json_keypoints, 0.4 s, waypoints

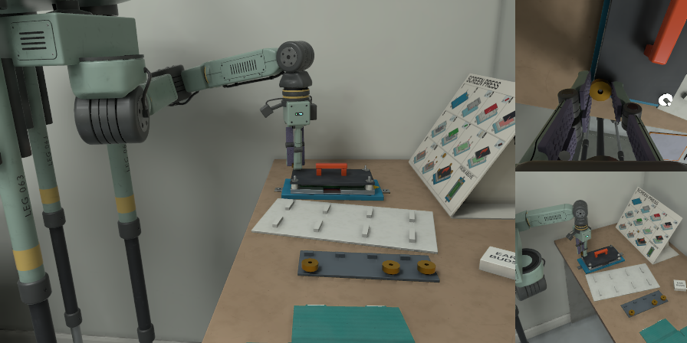R 485 322 64, 0 0 -100, 43 -90 0, 23. Base. Camera 762 -627 339, -36 89 -29, 93 36 -4
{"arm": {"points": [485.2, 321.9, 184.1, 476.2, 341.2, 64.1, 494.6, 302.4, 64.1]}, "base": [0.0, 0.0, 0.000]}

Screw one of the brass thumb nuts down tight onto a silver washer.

{"arm": {"points": [486.0, 322.1, 184.2, 483.3, 350.8, 64.2, 489.1, 293.1, 64.3]}}
